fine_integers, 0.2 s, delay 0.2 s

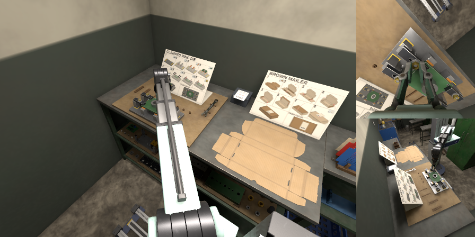R 506 -479 130, 0 0 -100, 70 71 0, 16. Base. Camera 2 102 792, 41 -59 -70, -83 -56 0
50608,-47915,13026,11916,29038,-18,1636,0,0,0

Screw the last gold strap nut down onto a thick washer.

50525,-47854,13015,25577,18233,-22,1062,18,1,2
